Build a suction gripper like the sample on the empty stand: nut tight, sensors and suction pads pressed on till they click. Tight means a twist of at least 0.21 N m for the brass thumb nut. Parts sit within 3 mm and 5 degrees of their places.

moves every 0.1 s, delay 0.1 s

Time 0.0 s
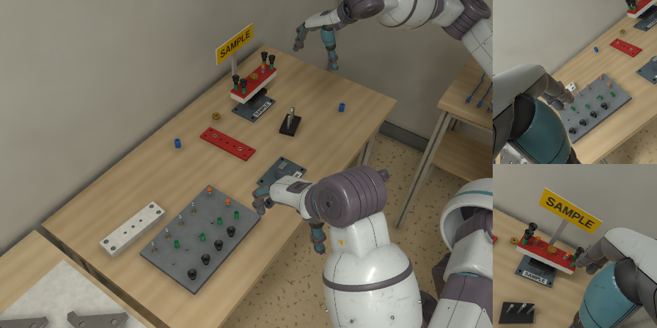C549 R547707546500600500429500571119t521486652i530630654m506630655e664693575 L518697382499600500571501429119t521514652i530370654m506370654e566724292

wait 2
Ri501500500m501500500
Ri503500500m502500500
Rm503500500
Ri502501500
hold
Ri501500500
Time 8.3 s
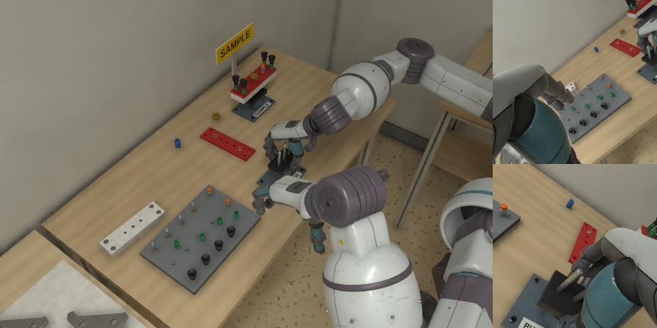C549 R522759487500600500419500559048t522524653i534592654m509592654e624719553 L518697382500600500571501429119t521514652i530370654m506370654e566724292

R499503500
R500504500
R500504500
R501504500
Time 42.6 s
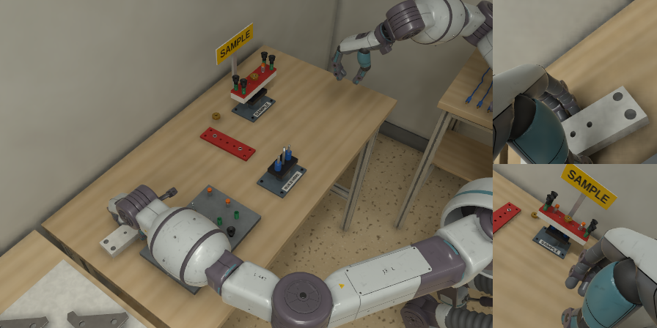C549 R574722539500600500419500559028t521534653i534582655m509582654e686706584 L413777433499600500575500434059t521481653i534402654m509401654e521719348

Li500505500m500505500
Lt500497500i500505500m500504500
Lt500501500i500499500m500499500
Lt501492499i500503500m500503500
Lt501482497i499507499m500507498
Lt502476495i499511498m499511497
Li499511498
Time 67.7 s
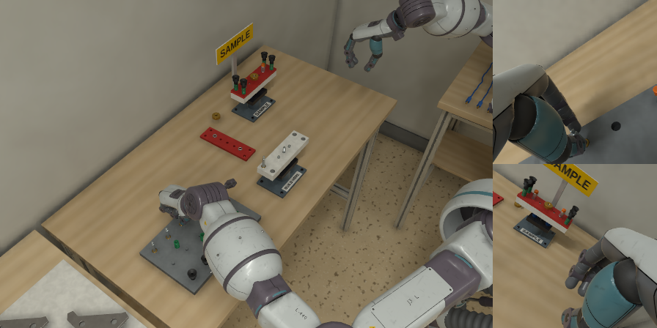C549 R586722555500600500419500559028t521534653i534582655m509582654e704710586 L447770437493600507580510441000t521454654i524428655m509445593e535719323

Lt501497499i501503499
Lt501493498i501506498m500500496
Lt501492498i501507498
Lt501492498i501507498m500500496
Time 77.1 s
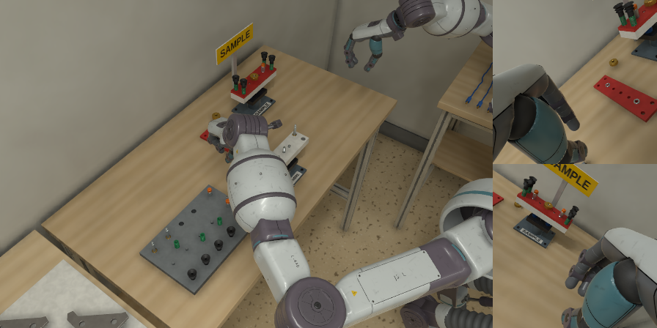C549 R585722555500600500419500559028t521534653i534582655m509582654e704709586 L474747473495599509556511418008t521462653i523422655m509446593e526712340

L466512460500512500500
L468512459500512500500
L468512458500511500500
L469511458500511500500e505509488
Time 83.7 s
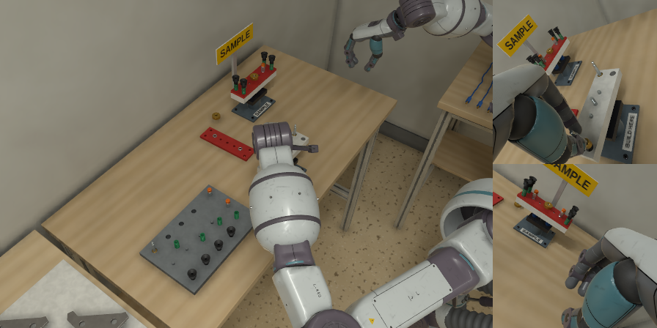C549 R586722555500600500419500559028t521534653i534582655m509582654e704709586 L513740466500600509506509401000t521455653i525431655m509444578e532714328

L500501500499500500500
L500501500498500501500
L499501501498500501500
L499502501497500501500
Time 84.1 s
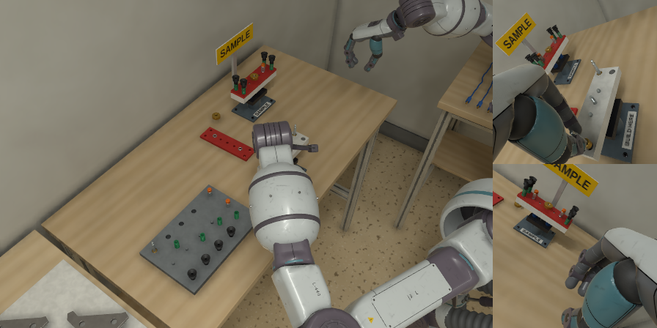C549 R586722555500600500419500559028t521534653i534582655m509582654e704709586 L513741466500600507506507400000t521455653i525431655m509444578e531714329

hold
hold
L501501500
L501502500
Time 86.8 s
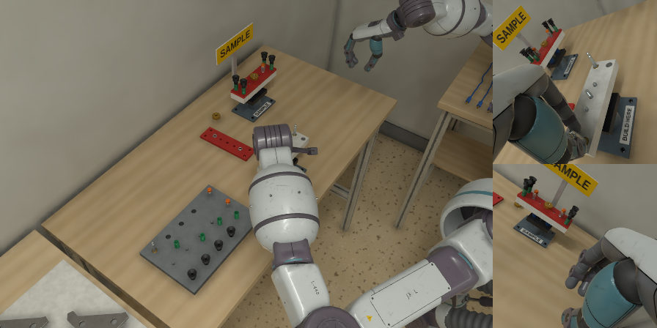C549 R586722555500600500419500559028t521534653i534582655m509582654e704709586 L512745466499600505506505400005t521460653i524425655m509444579e531714329

Lm500501506
Lm500501509
Lm500500507
hold
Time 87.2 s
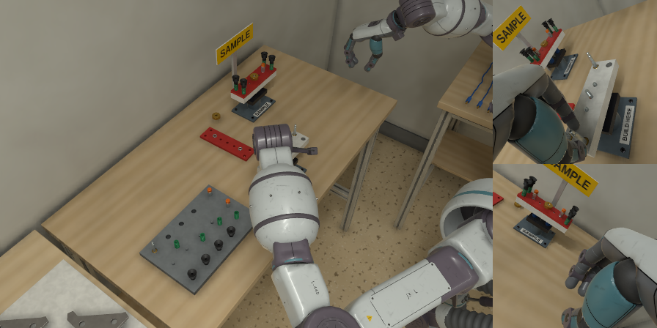C549 R586722555500600500419500559028t521534653i534582655m509582654e704709586 L512745466499600505506505400007t521462653i523422655m509446590e531714329

hold
hold
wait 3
L500494500
L500485500
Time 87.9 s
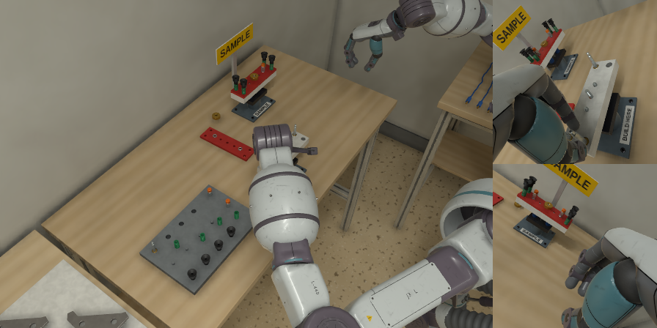C549 R586722555500600500419500559028t521534653i534582655m509582654e704709586 L512744466499600505506505400008t521462653i523422655m509446592e531714330

L494478496
L484476490500499500500
L472484482
L462500476501499500500
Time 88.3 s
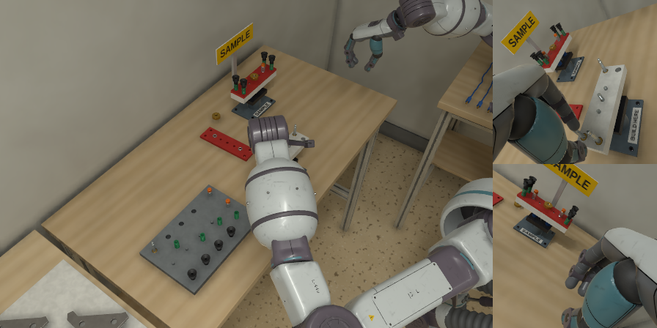C549 R586722555500600500419500559028t521534653i534582655m509582654e704709586 L506735462499600506506506400008t521462653i523422655m509446592e531712329

L457511474501498500500e506510488
L456514473e506510489
L457515474500499500500e505507492
L457514474
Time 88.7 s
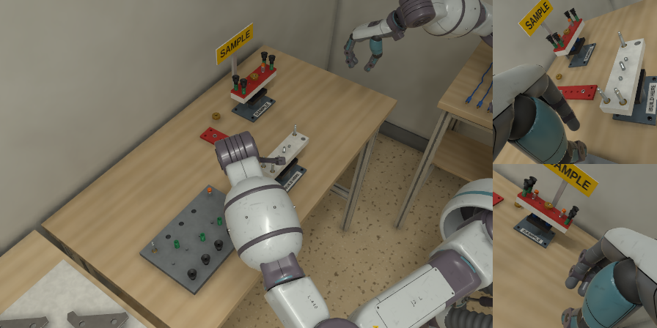C549 R585722555500600500419500559028t521534653i534582655m509582654e704709586 L487741450499600507508507401008t521462653i523422655m509446592e534716324

L458514474500498501500
L458514474501498501500
L457514473501498500500
L457514473500498500500
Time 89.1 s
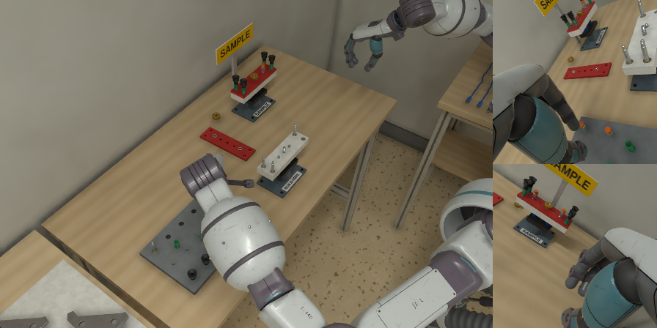C549 R586722555500600500419500559028t521534653i534582655m509582654e704709586 L469747439499600508511508401008t521462653i523422655m509446592e535717323

L457514474
L457514475500498501500
L457514475
Re500500499 L458514474501498501500e493503510
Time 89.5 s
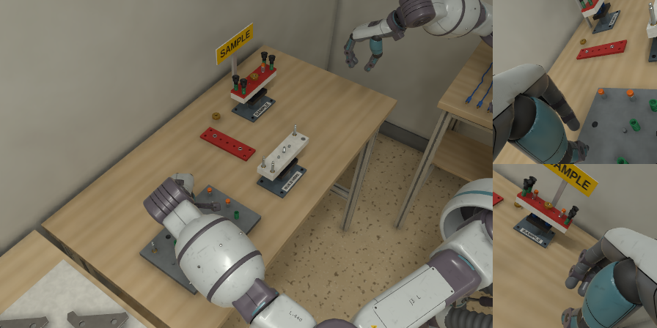C549 R586722555500600500419500559028t521534653i534582655m509582654e704709586 L450753427499600508513509401008t521462653i523422655m509446592e533717325

L458514474e493504513
L459515475500499500500
L467514481500499500500
L478514487
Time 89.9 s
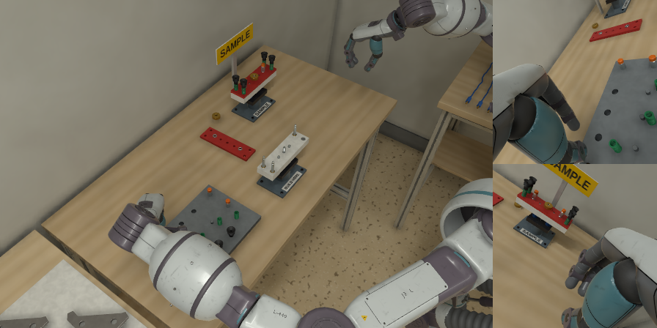C549 R585722555500600500419500559028t521534653i534582655m509582654e704709586 L433759416499600510515510402008t521462653i523422655m509446592e529718332

L489511493
L496505497
L499500500500499501500
L500499501
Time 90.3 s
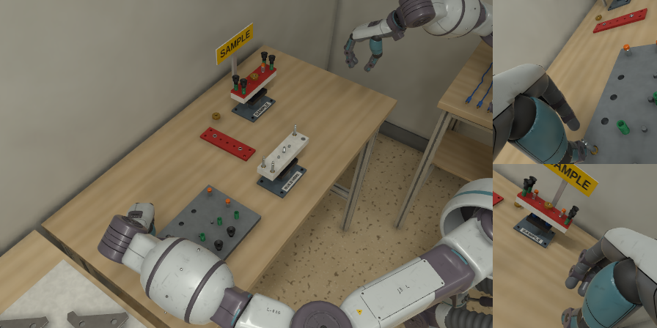C549 R586722555500600500419500559028t521534653i534582655m509582654e704709586 L430762414499600510516510402008t521462653i523422655m509446592e529718333

hold
hold
hold
L501510499
L501519499
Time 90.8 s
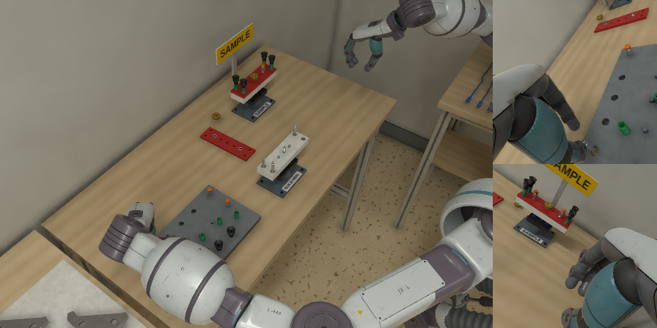C549 R586722555500600500419500559028t521534653i534582655m509582654e704709586 L430762415498600510516510402008t521462653i523422655m509446592e529718332

L500520499
L500515500
L500509500
hold
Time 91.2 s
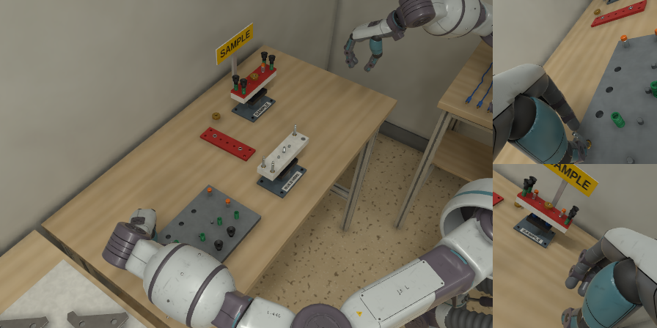C549 R585722555500600500419500559028t521534653i534582655m509582654e704709586 L430770414498600510516510402008t521462653i523422655m509446592e529720332

hold
Lt500498500i500502500
Lt500495500i500505500
Li500505500
Lt500496500i501506500
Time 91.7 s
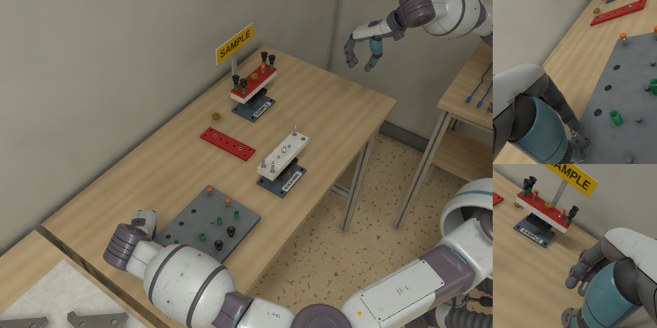C549 R586722555500600500419500559028t521534653i534582655m509582654e704709586 L430770414498600510516510402003t521459653i524425655m509446592e529720332

Lt500496500i501506500
Lt500496500i501506500
Lt500498500i500504500
Lt501497499i501504498
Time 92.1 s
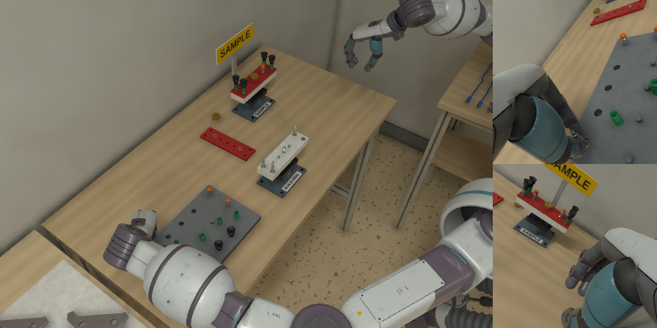C549 R586722555500600500419500559028t521534653i534582655m509582654e704709586 L430770414498600510516510402000t521456654i524430656m509446592e529720332

Lt501494498i501507497m500500497
Lt501492497i501508496m500501496
Lt501491497i501509497
Lm500500496
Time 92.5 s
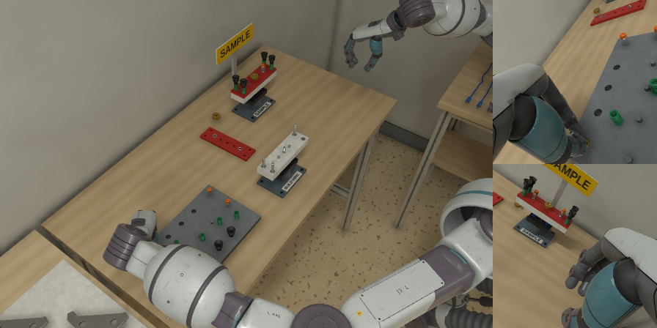C549 R585722555500600500419500559028t521534653i534582655m509582654e704709586 L430770414498600510516510402000t521455653i525432655m509446589e529720332

Lt501492498m500500496
Lm500500496
Lm500500496
L500499500
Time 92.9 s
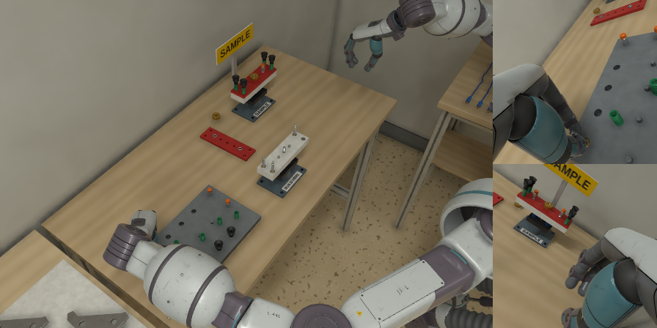C549 R586722555500600500419500559028t521534653i534582655m509582654e704709586 L430770414498600510516510402000t521455653i525432655m509446584e529720332

L500494500m500500496
L500486500
L501476501
L504470504499500500500m500498498
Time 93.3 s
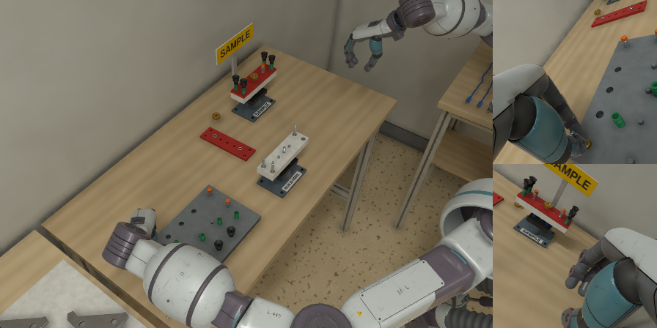C549 R585722555500600500419500559028t521534653i534582655m509582654e704709586 L430766414498600510516510402000t521455653i525432655m509446580e529718332

L513468515499501500500
L522472526
L529480534500501500500
L531487538e501501498
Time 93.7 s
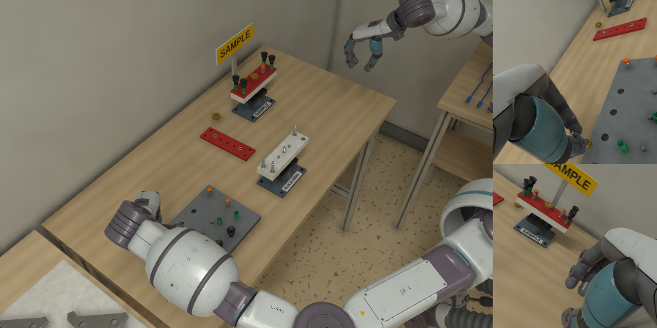C549 R586722555500600500419500559028t521534653i534582655m509582654e704709586 L437754422498600509515509402000t521455653i525432655m509444578e530716331

L532490539e500501500
L532491539501501499500e498499502
L532489540501502499500e497497504
L533491539e496497507
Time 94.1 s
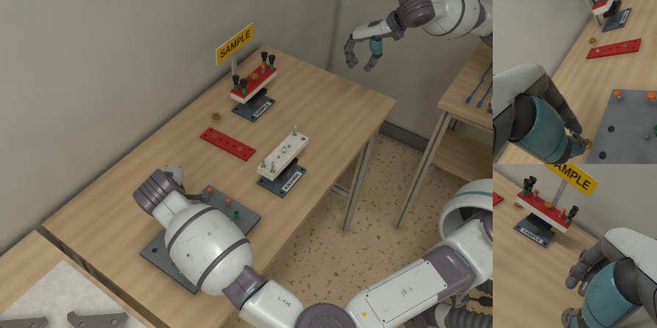C549 R585722555500600500419500559028t521534653i534582655m509582654e704709586 L451749440498600509514509401000t521455653i525432655m509444578e529715332

L533491539e496496508
L532490539501501500500e495496509
L533490539e494497511
L534491538501501500500
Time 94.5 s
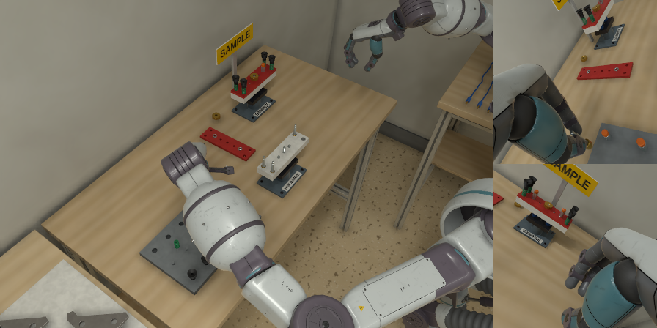C549 R586722555500600500419500559028t521534653i534582655m509582654e704709586 L465745457499600510512510401000t521455653i525432655m509444578e527714337

L536491535
L539490531500501499500
L543490526500502499500
L545490524
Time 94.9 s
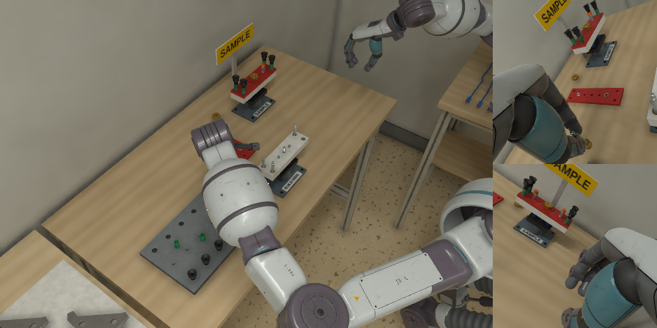C549 R586722555500600500419500559028t521534653i534582655m509582654e704709586 L481741472499600509511509401000t521455653i525432655m509444578e525711341

L545491522501501500500e498496505
L546490521e497498507
L546491521
L546490521500501500500
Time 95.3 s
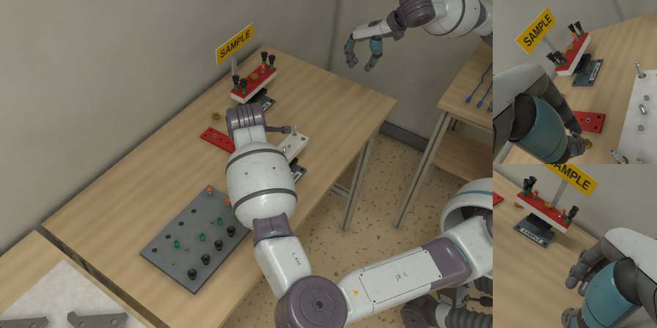C549 R586722555500600500419500559028t521534653i534582655m509582654e704709586 L501737481499599510510510401000t521455653i525432655m509444578e524709344

L546490521500502500500
L546491522
L546491522e494491519
L545493521500501499500e494491521
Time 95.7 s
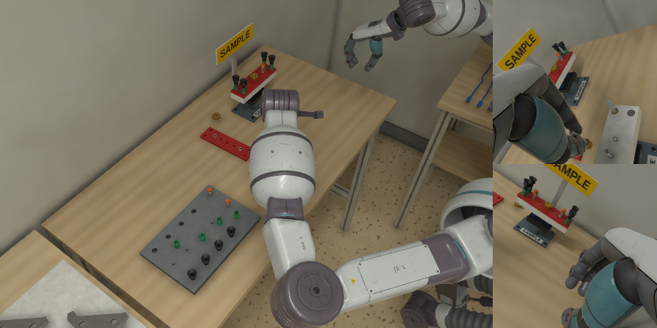C549 R586722555500600500419500559028t521534653i534582655m509582654e704709586 L521732491499599510508510401000t521455653i525432655m509444578e522704351

L540504518e495494517
L533515515e496497514
L518521509501501500500e497505507
L506520503
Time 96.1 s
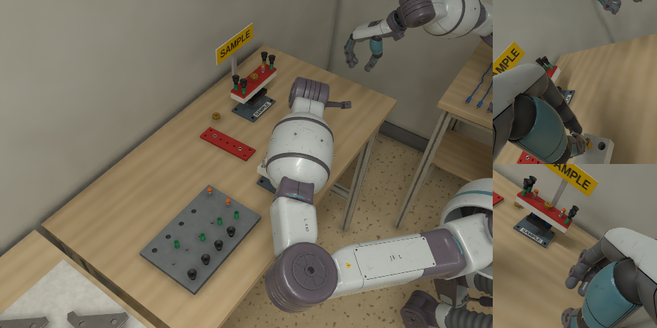C549 R586722555500600500419500559028t521534653i534582655m509582654e704709586 L537735498500600510507510401000t521455653i525432655m509444578e520702357

L500514499
L499505499
hold
hold
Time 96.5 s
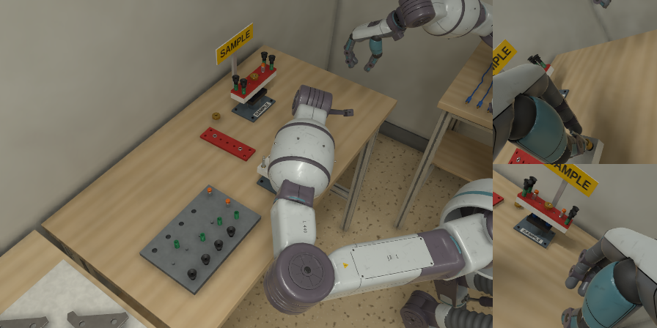C549 R585722555500600500419500559028t521534653i534582655m509582654e704709586 L537740498500599511506511401000t521455653i525432655m509444578e520704357

hold
hold
L499501501498500500500
L499502502497500500500
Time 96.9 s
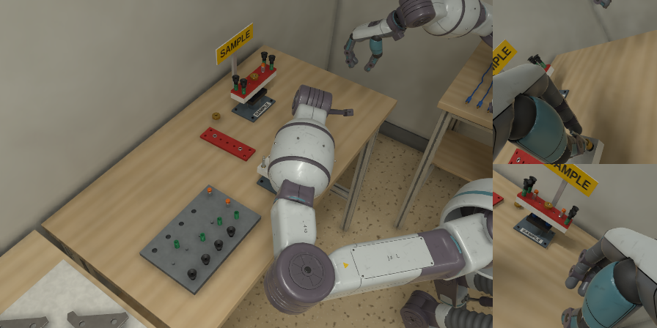C549 R586722555500600500419500559028t521534653i534582655m509582654e704709586 L537740499500600509506509401000t521455653i525432655m509444578e520704357

L500502502497500500500
L500502501
hold
L500502499
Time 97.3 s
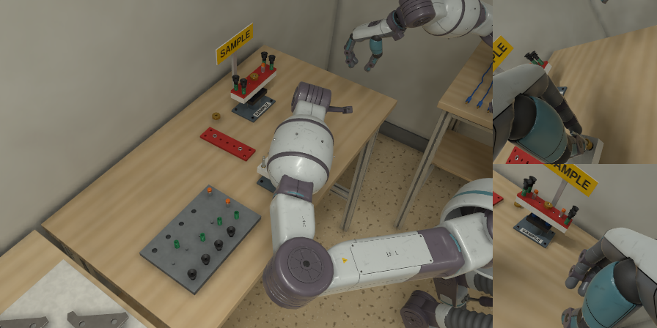C549 R586722555500600500419500559028t521534653i534582655m509582654e704709586 L537741499500600507506507400000t521455653i525432655m509444578e519703359

L500503499
L500503500
hold
hold
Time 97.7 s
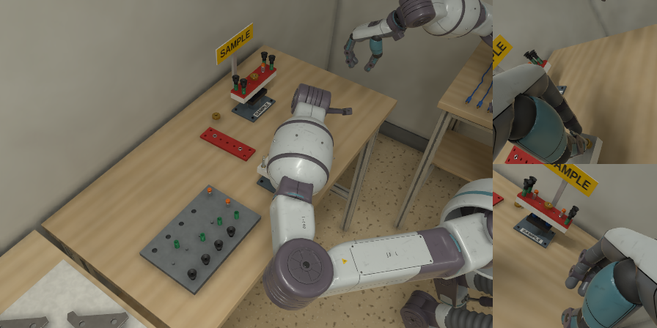C549 R586722555500600500419500559028t521534653i534582655m509582654e704709586 L537742499500600507506507400000t521455653i525432655m509444578e519703359

hold
L501501500
L501502500
L500503500501500501500
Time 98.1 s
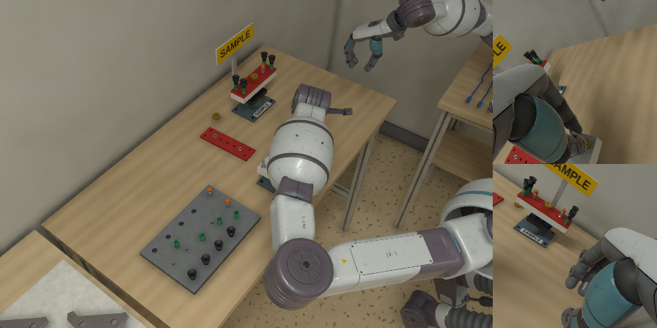C549 R586722555500600500419500559028t521534653i534582655m509582654e704709586 L537743499500600507506507400000t521455653i525432655m509444578e519703359

L500504500
L500504500
L500504500
L500503500
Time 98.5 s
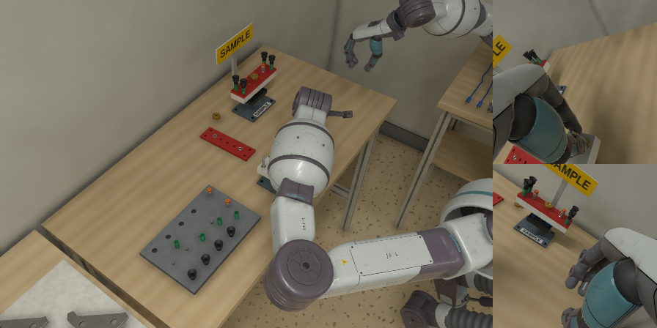C549 R586722555500600500419500559028t521534653i534582655m509582654e704709586 L537744499499600508506508400000t521455653i525432655m509444578e519704358

hold
hold
Lt501496499i501504499
Lt499500500i500501500
Lt500501500i500499500
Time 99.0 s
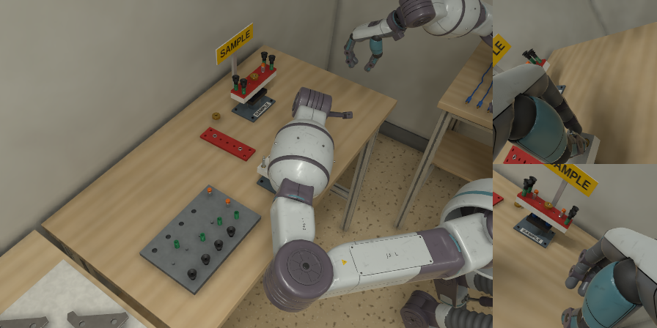C549 R586722555500600500419500559028t521534653i534582655m509582654e704709586 L537744499499600508506508401000t521455653i525431655m509444578e519704358

Lt500501500
Li500499500
Lt501501500i500499500
Lt500505500i499495500m500500501
Lt500507500i499492499m500500502
Lt500505500m500502509
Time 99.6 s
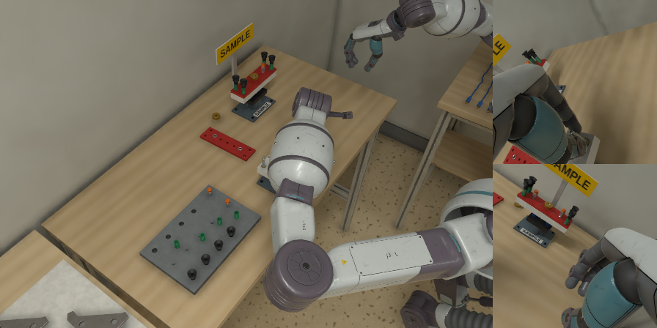C549 R586722555500600500419500559028t521534653i534582655m509582654e704709586 L537745499499600508506508400003t521459653i524427655m509444579e519704358

Lt500501500m500501506
Li500499501m499501508
Lm499500506
Li500501500m500500506
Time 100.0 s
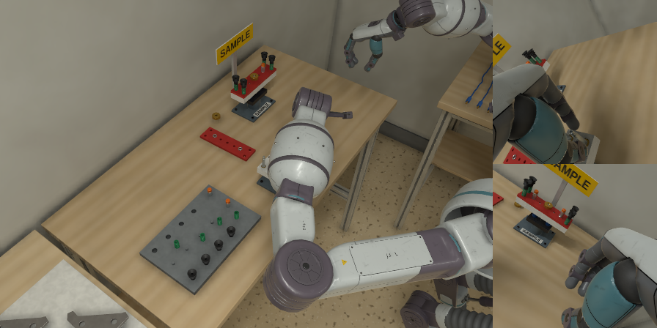C549 R586722555500600500419500559028t521534653i534582655m509582654e704709586 L537745499499600508506508400008t521462653i523421655m509446588e519704358

hold
hold
hold
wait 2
L500494500
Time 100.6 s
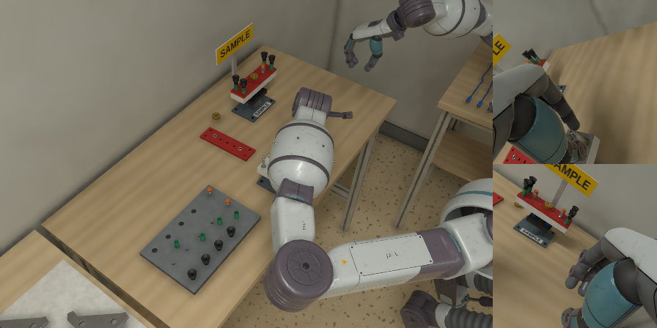C549 R586722555500600500419500559028t521534653i534582655m509582654e704709586 L537745499499600508506508400007t521462653i524422655m509446592e519704358

L500484500
L500476500
L500474500e500494504
L500480500
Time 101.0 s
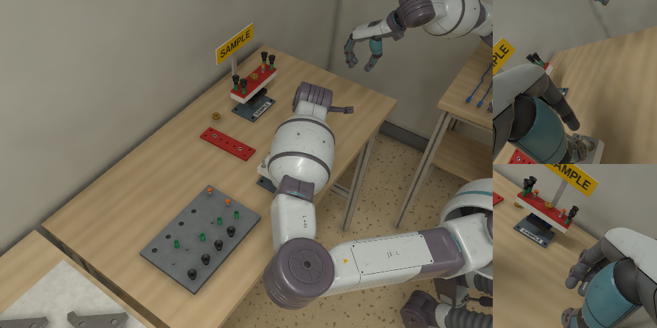C549 R586722555500600500419500559028t521534653i534582655m509582654e704709586 L537737499499600508506508401007t521462653i524422655m509446592e520701359

L500491500
hold
hold
hold
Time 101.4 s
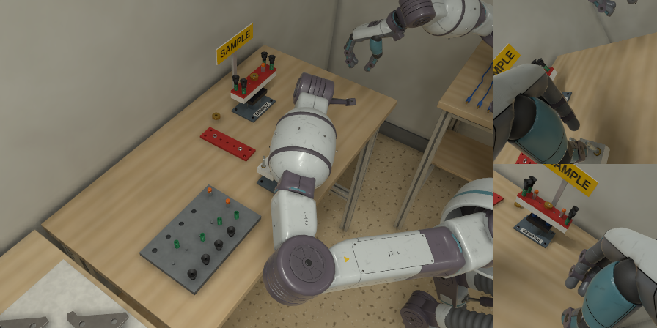C549 R586722555500600500419500559028t521534653i534582655m509582654e704709586 L537733499499600508506508401008t521462653i524422655m509446592e520701359

Lt500502500i500497501m500500501
Lt500512502i500485502m499499514
Lt500530503i504469503m498488538
Lt500541500i508459499m499454555
Lt501534497i507465496m501429544
Lt501524496i507479496m502439521
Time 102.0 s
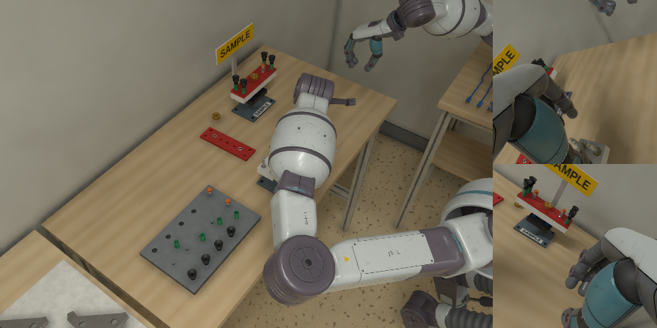C549 R586722555500600500419500559028t521534653i534582655m509582654e704709586 L537733499499600508506508400075t521496656i529385657m507418644e520701359

Lm502471502
Lm501489500
Lm500496500
hold
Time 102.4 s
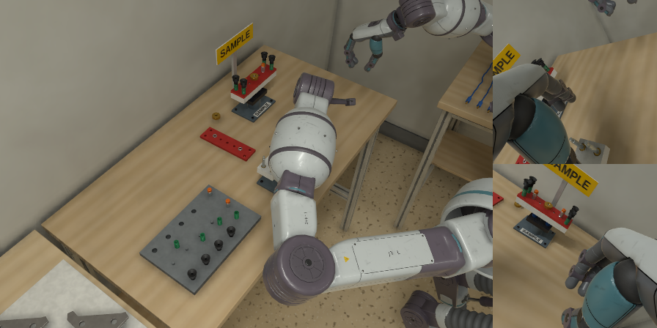C549 R586722555500600500419500559028t521534653i534582655m509582654e704709586 L537733499499600508506508400119t522513652i534370654m509371654e520701359

hold
hold
L496493501499501500500t500495501i500504501m500501500
L491489503499503500500t500491501i500507501m500505500
L479497509499507500500t499489501i500510501m500508500
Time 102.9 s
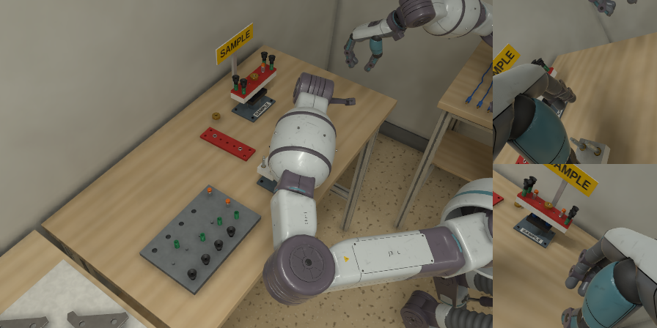C549 R586722555500600500419500559028t521534653i534582655m509582654e704709586 L536731499499600507505507400118t522510653i534373654m509371655e519700360

L466510514499511500500t499489500i500510500m500510500
L458517517499513500500t500489500i500510500m500510500e493513520
L456520517499514500500t500489500i500510500m500511500
L456521517499514500500t500494500i500510500m500511500
